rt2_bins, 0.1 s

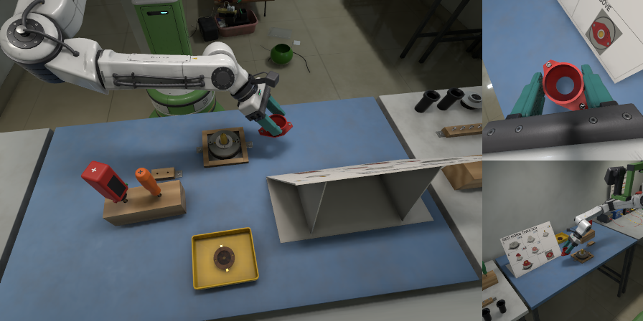R 696 380 129, 24 64 -73, 94 -35 0, 55. Base. Camera 1116 232 638, -52 6 -85, 12 99 -1

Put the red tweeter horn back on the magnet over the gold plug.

0 126 111 128 129 127 122 132 128 128 128
